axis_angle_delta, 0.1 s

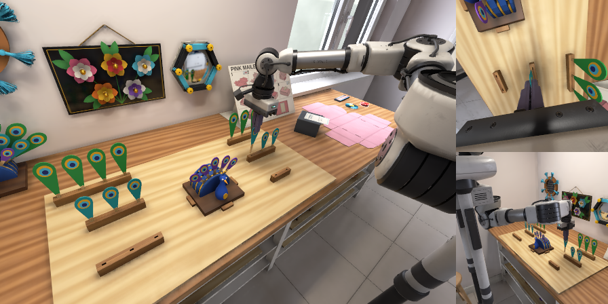R 676 -125 162, 1 -3 -100, 100 -1 1, 1. Base. Camera 235 367 527, 61 -52 -59, -60 -80 8

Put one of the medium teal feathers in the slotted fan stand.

position: -0.7 1.1 1.2; rotation: 1.00 0.01 0.00 9.4; gripper: 0.0
base: 0.0 0.0 0.0
